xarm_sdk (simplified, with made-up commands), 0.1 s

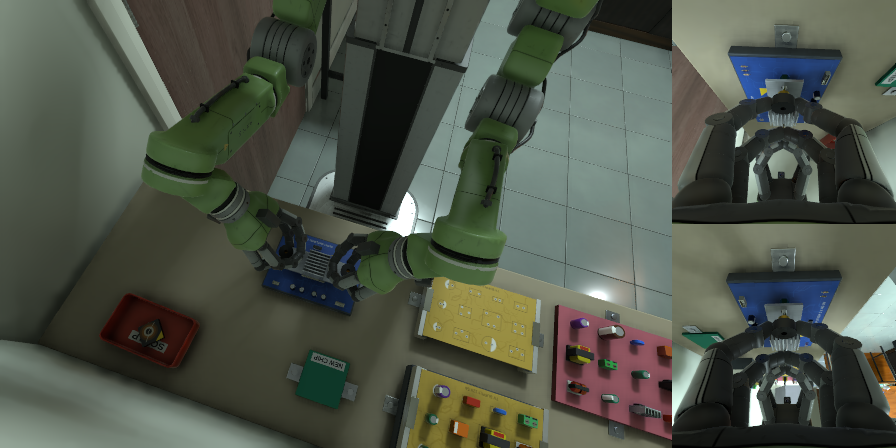R 437 -86 72, 0 54 -84, -100 0 0, 19, tips 19 -17 146, 18 18 146, -18 5 141, -18 -5 141. L 436 7 73, 0 -54 -84, 100 0 0, 19, tips 18 16 146, 18 -19 146, -18 -4 141, -18 5 141. Base. Camera 625 22 658, -41 -8 -91, -30 95 5
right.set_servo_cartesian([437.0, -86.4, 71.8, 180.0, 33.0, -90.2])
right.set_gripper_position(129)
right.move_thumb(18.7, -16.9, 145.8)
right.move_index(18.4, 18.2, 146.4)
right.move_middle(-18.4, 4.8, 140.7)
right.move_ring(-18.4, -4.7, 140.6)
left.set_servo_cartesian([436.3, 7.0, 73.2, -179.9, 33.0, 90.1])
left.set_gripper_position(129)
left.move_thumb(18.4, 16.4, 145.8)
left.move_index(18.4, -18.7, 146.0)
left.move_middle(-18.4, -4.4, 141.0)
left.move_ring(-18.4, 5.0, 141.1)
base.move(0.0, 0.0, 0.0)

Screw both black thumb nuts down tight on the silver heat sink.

right.set_servo_cartesian([437.0, -86.3, 68.0, 180.1, 32.9, -90.1])
right.set_gripper_position(30)
right.move_thumb(18.6, 16.4, 126.4)
right.move_index(18.4, -27.9, 115.4)
right.move_middle(-18.4, -23.8, 120.4)
right.move_ring(-18.4, 23.9, 121.2)
left.set_servo_cartesian([436.9, 6.9, 69.7, -179.9, 32.9, 90.1])
left.set_gripper_position(28)
left.move_thumb(18.6, -16.7, 126.5)
left.move_index(18.4, 27.5, 115.9)
left.move_middle(-18.4, 25.8, 119.8)
left.move_ring(-18.4, -25.0, 120.1)
base.move(-0.1, 0.0, 0.0)
